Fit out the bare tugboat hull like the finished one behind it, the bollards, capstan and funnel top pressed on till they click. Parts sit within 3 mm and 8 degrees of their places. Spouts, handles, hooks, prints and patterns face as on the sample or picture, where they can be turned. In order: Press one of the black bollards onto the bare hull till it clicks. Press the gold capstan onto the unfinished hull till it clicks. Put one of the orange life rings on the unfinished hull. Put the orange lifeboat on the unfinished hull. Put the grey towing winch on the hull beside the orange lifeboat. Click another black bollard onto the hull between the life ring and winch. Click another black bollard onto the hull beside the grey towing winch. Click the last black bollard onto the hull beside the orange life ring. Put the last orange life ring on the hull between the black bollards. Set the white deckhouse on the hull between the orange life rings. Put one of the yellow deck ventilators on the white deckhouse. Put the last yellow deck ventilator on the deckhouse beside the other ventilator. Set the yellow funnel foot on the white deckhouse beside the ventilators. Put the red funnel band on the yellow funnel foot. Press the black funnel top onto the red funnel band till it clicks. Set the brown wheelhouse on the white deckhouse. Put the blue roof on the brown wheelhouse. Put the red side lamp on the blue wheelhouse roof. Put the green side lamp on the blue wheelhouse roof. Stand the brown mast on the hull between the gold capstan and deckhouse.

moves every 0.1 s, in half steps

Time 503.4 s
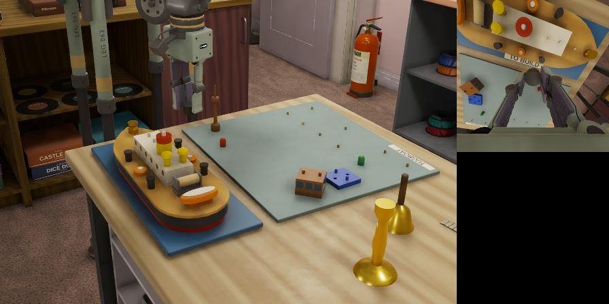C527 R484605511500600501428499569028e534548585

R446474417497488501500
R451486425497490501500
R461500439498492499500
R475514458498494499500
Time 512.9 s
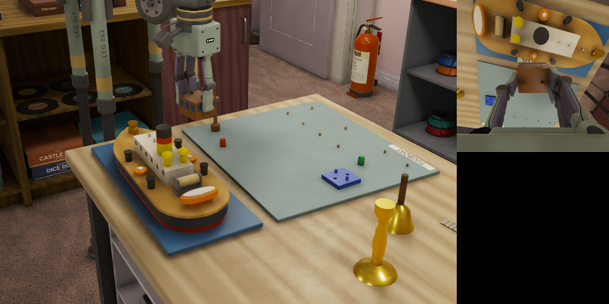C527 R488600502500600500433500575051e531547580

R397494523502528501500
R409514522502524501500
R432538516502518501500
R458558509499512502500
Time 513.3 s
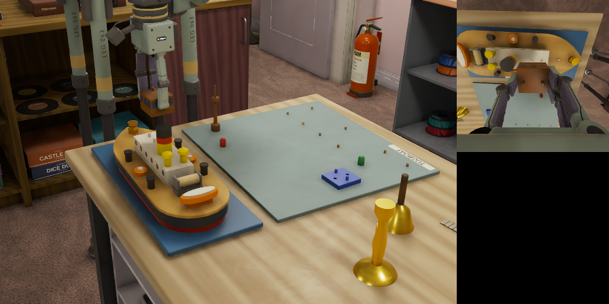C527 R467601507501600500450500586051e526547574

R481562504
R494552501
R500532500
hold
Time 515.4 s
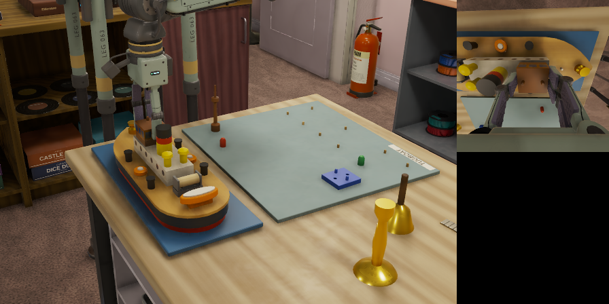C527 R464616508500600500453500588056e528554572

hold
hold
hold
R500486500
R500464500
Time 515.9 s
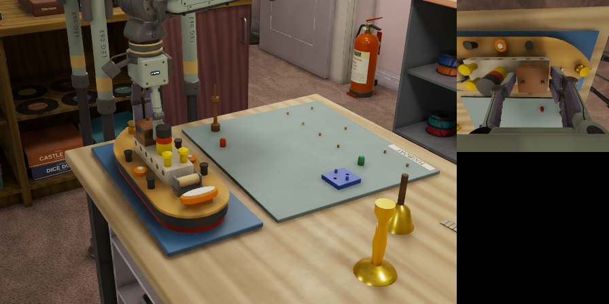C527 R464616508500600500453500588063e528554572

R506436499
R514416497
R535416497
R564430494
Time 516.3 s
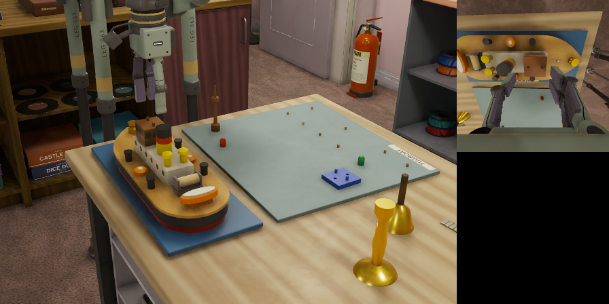C527 R468600507500600500453500588063e527547575

R589456491500498500508
R606478491
R611502491
R614514490501498498500
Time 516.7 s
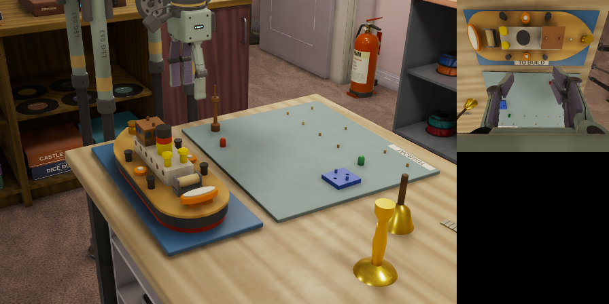C527 R488594505499600500452500588071e533547583

R616526490501498498500
R612532489
R610536488
R606540491500498500500
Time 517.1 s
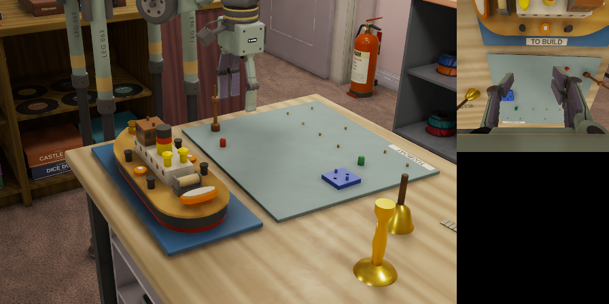C527 R511600503500600500451500587071e538553588

R606544491
R605548489
R605552489
R604556491499498497500
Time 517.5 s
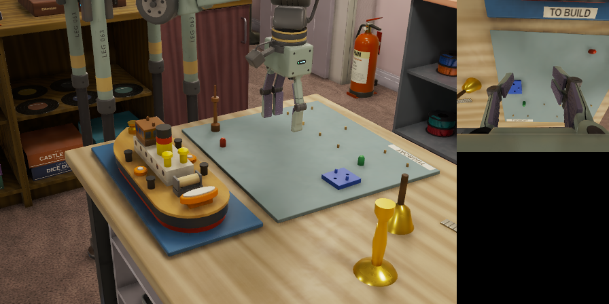C527 R533610501499600501451499587071e540559590

R601558492
R596560491
R588560490
R576562493
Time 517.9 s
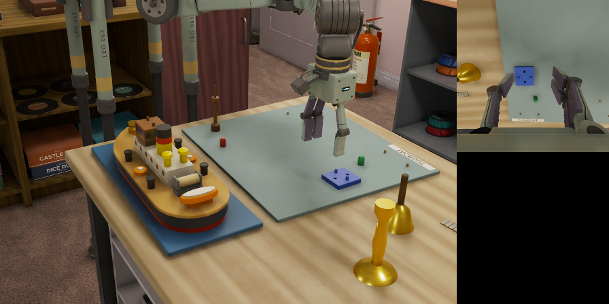C527 R553622499499600501450499587071e541567588

R554556494498498499500
R525544495
R509530497
R501514498
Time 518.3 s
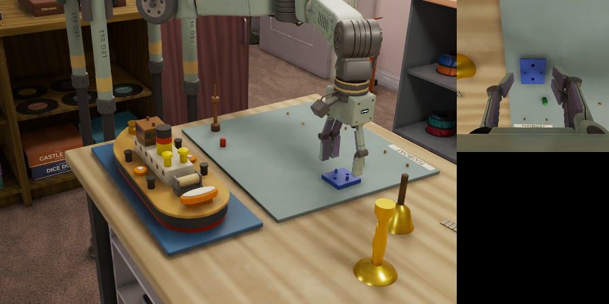C527 R560632498500600500449500586071e541572587

hold
hold
hold
R500514500500502500500
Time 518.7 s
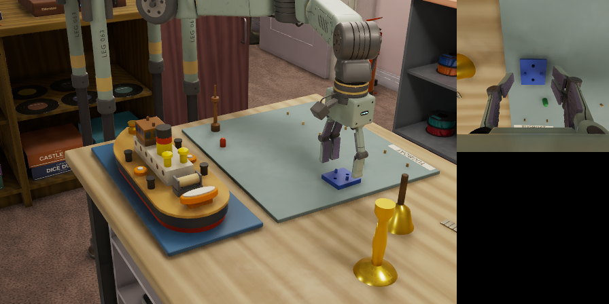C527 R560632498500600500449500586071e541572587

R499528502
R499534502
R500526500
hold
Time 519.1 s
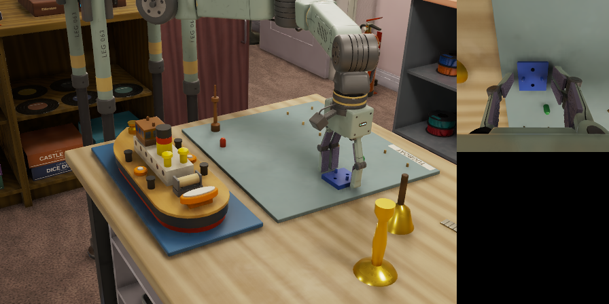C527 R560638499500600500450500587071e542575587

R498504499
hold
R500500500500500500472
hold
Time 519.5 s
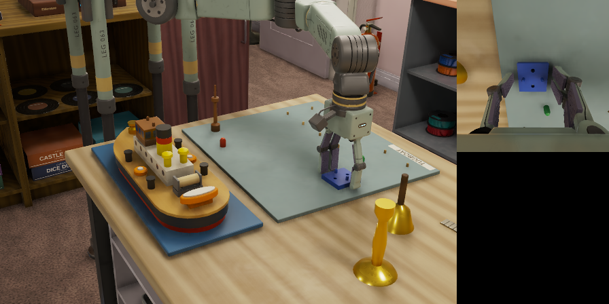C527 R560638499500600500450500587069e542575587

hold
hold
hold
hold
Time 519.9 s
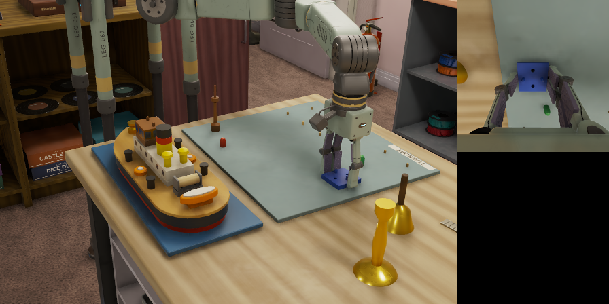C527 R560638499500600500450500587053e542575587

hold
hold
R497488501
R494468501500502500500
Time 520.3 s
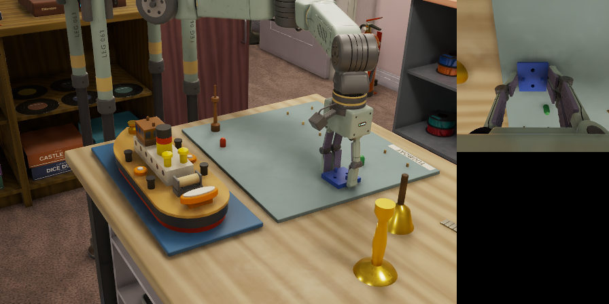C527 R560638499500600500450500587053e542575587

R479446503500510500500
R455436504500522500500
R432438506500532500500
R423446505500538500500
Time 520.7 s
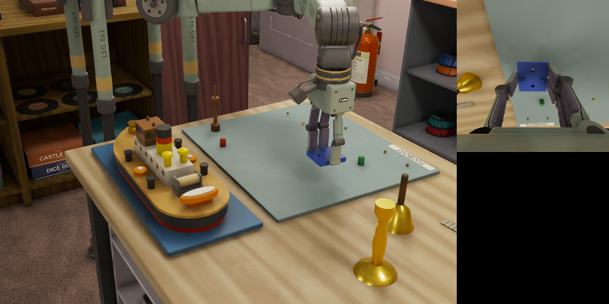C527 R549625500501600499465501594053e542568590

R422456506502538501500
R419460507502540501500
R421466508502538501500
R419468507502538501500
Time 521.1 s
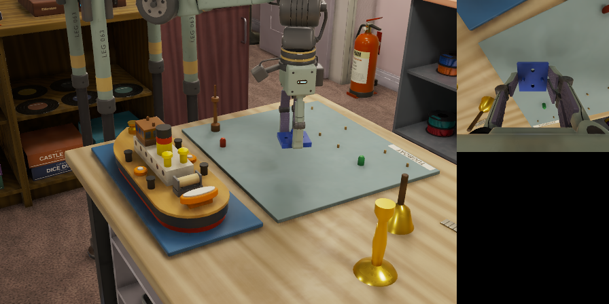C527 R535618501501600500489500599053e542563591

R420470505501538503500
R420474505501538503500
R422474506500538500500
R421476508500538500500
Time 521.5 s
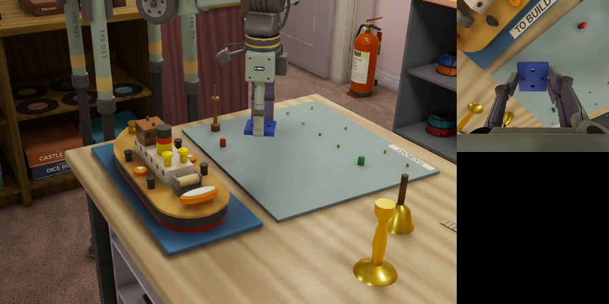C527 R517611503501600500520500598053e541561590

R421476508500538500500
R421478508502538501500
R420480505502538501500
R419480507501538503500
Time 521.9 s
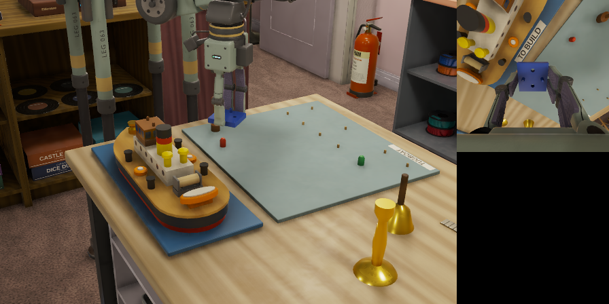C527 R500607504500600500545500589053e538558586

R419482507499538502500
R419484507500540500500
R419486507500540500500
R422488506502538501500
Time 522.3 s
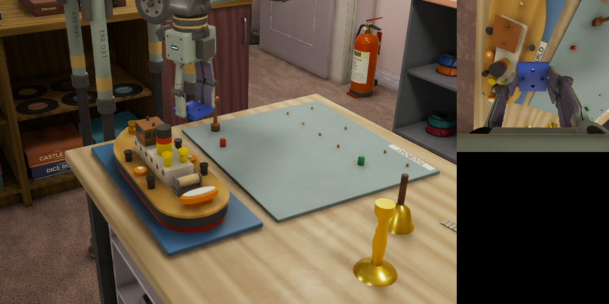C527 R484604506500600500568500573053e535557580

R419488507500538500500
R422492506500536500500
R427500505500534500500
R442508505501528503500
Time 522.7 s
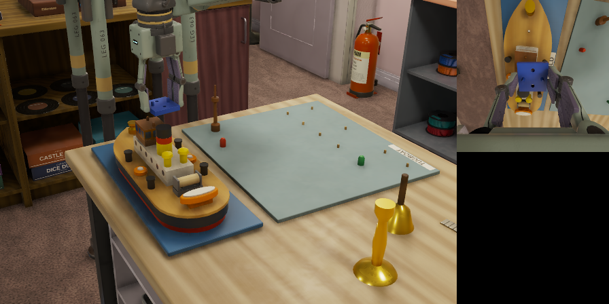C527 R470602507501600500583499556053e529556573

R459516504501520503500
R479522503500510500500
R493520500500504500500
R498512499
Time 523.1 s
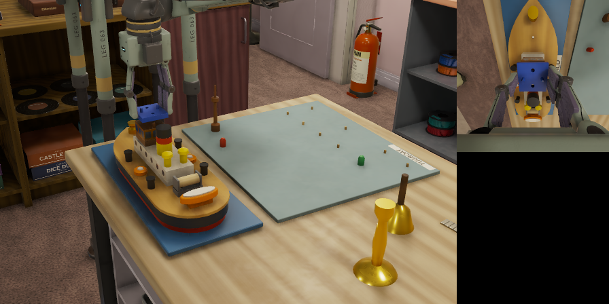C527 R464606508500600500588500547053e528558570

hold
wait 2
R502500501
R502504501
R501508503
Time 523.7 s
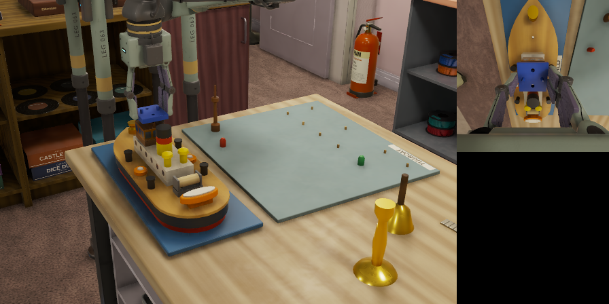C527 R464607508500600500588500547053e528559570

R500512500
R500512500
R500510500
R500510500
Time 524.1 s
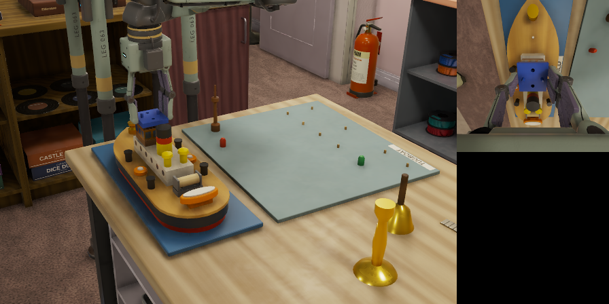C527 R464609508500600500588500547053e529560570

R500510500
R500510500
hold
hold
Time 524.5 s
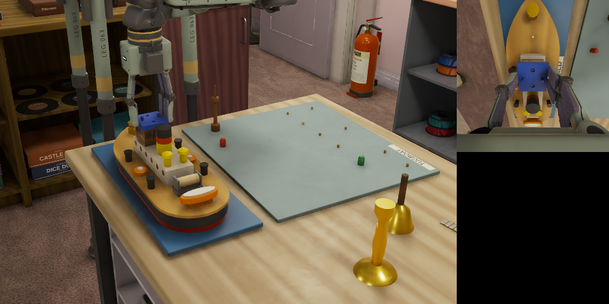C527 R464611508500600500588500548053e529560570

R500500500
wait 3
R500500500500500500512
hold
hold
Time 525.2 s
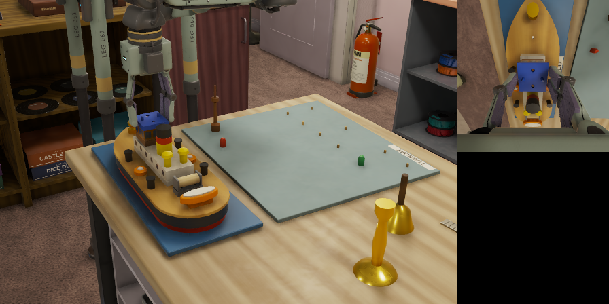C527 R464611508500600500588500548061e529560570

hold
hold
hold
R500492500
R502474501500498500500
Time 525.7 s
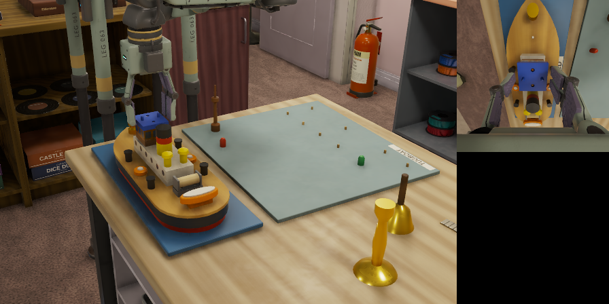C527 R464609508500600500588500548065e529560570

R509458508500496500500
R525456521500490500500
R544466536500482500466
R563484550500474500500
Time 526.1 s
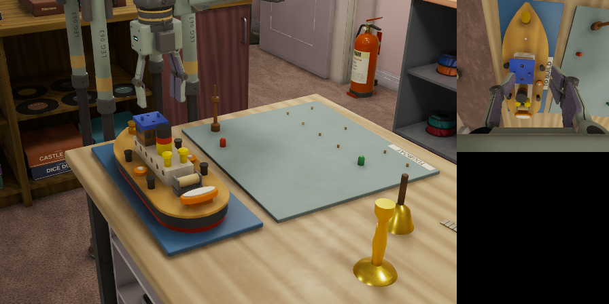C527 R470602513500600500583500555063e531556576

R572504561500468500500
R580522568500466500500
R576536564502468501500
R573546560503468499500
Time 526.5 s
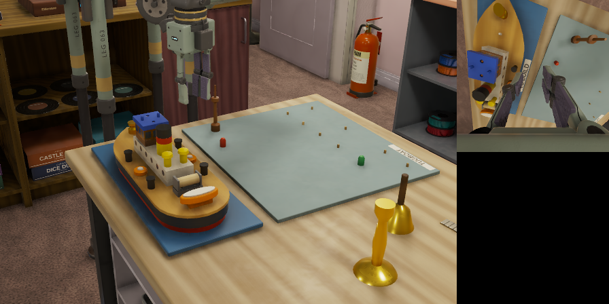C527 R484605525500600499570501571036e542558594

R570558557503470499500
R564568556501472498500
R552576545500478500500
R534580529500486500500
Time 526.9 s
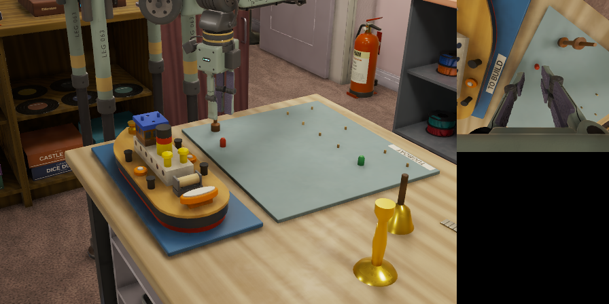C527 R498621536500600500554501584031e548565611

R517572514500494500500
R505556503
R502534501
R500516500
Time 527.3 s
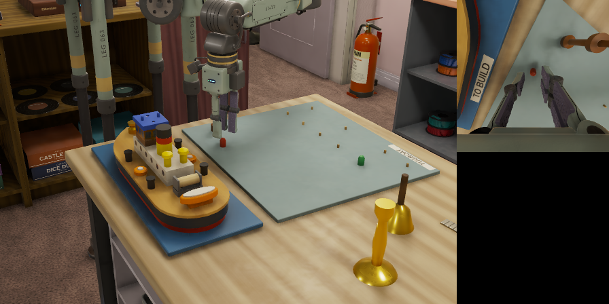C527 R500631537500600500552500585031e549571613

hold
R500500500
hold
R500506500
R500518500
R497530501
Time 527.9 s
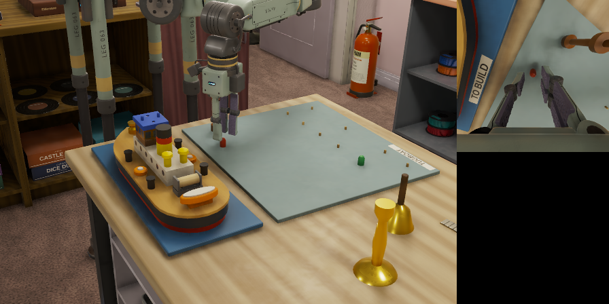C527 R500633537500600500552500585031e549572613

R499530502
R500522500
hold
hold
